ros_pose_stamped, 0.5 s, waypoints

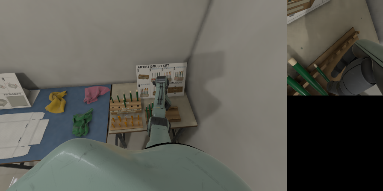R 530 254 817, -63 3 -78, 61 -60 -51, 3, tips 19 40 149, 21 72 150, 8 53 90, -13 49 80. Base. Head 40 54. Camera 86 47 1677, 45 37 -81, 64 -77 0
pose: {position: {x: 0.5299, y: 0.2545, z: 0.8174}, orientation: {x: -0.847, y: -0.415, z: 0.291, w: 0.161}}
gripper: {position: 0.0032}
thumb: {thumb_x: 0.0195, thumb_y: 0.0402, thumb_z: 0.1491}
index: {index_x: 0.0214, index_y: 0.0720, index_z: 0.1501}
middle: {middle_x: 0.0083, middle_y: 0.0529, middle_z: 0.0899}
ring: {ring_x: -0.0132, ring_y: 0.0487, ring_z: 0.0796}
base: {forward: 0.0000, left: 0.0000, turn_left: 0.000}
head: {pan: 0.692, tilt: 0.951}

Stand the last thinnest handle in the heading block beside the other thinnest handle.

pose: {position: {x: 0.5216, y: 0.2550, z: 0.7916}, orientation: {x: -0.847, y: -0.416, z: 0.289, w: 0.160}}
gripper: {position: 0.0028}
thumb: {thumb_x: 0.0194, thumb_y: 0.0404, thumb_z: 0.1491}
index: {index_x: 0.0208, index_y: 0.0722, index_z: 0.1506}
ring: {ring_x: -0.0133, ring_y: 0.0489, ring_z: 0.0792}
base: {forward: 0.0001, left: 0.0000, turn_left: 0.000}
head: {pan: 0.690, tilt: 0.951}
